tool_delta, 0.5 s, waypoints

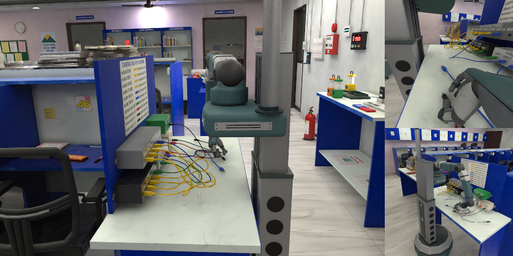R 141 531 1503, 50 80 -34, -56 0 -83, 12, tips 17 28 106, 18 66 107, 6 44 73. Base. Camera 546, -1 24 97, 100 3 0

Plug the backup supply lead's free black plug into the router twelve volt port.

R492500518499500501503t500497501i500502501m500500502 B500500500
